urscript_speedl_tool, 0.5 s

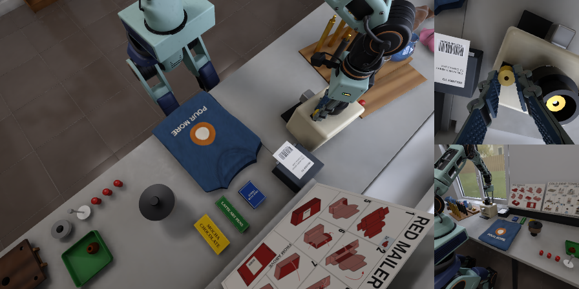R 287 563 319, -1 100 0, 30 0 95, 22. Base. Camera 759, -4 93 36, 100 4 0

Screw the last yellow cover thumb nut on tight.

speedl(in_tool([-0.001, 0.003, 0.001, 0.00, -0.01, 2.23]), a=5)
rq_move(236)
set_base([0.000, 0.000, 0.000])
